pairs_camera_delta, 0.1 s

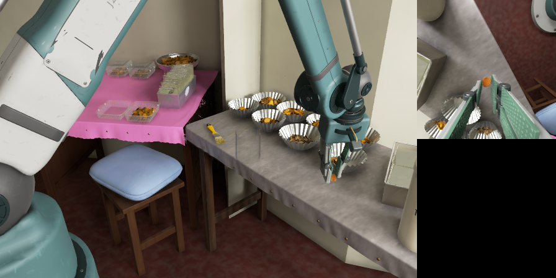R 363 92 1090, 6 75 66, -100 10 -3, 25. Camera 1412, -5 -87 -48

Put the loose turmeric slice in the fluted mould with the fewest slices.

position x=+18 y=-16 z=+19 rotation rx=+2.2 ry=+1.0 rz=+0.8 grip=-1
